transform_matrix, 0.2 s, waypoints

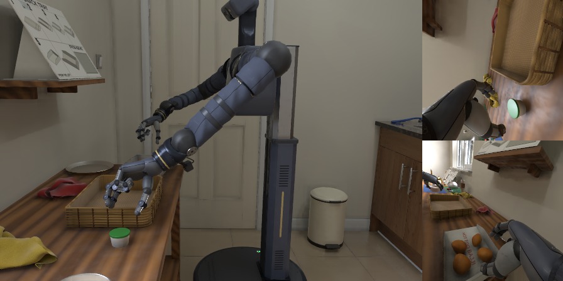R 465 -103 123, -4 51 -86, 81 53 28, 61, tips 15 9 125, 23 84 125, 6 84 126, -10 40 64, -21 39 58. L 445 622 96, 33 53 -78, -89 45 -7, 69, tips 15 -5 124, 24 -89 126, 6 -89 125, -10 -40 66, -21 -39 60. Base. Camera 279 1444 430, -6 -98 -20, -100 6 1
right matrix: -0.592 0.805 -0.042 0.465 0.678 0.525 0.514 -0.103 0.436 0.275 -0.857 0.123; gripper: 0.061; thumb: 0.015 0.009 0.125; index: 0.023 0.084 0.125; middle: 0.006 0.084 0.126; ring: -0.010 0.040 0.064; little: -0.021 0.039 0.058
left matrix: -0.315 -0.890 0.329 0.445 -0.717 0.451 0.531 0.622 -0.621 -0.069 -0.781 0.096; gripper: 0.069; thumb: 0.015 -0.005 0.124; index: 0.024 -0.089 0.126; middle: 0.006 -0.089 0.125; ring: -0.010 -0.040 0.066; little: -0.021 -0.039 0.060
base: 0.000 0.000 0.000

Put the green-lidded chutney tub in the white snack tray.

right matrix: -0.591 0.806 -0.046 0.477 0.677 0.526 0.515 -0.151 0.439 0.273 -0.856 0.129; gripper: 0.060; index: 0.023 0.085 0.125; middle: 0.006 0.085 0.126; ring: -0.010 0.040 0.065; little: -0.021 0.039 0.059
left matrix: -0.315 -0.890 0.329 0.445 -0.716 0.450 0.533 0.622 -0.623 -0.068 -0.779 0.096; little: -0.021 -0.039 0.059
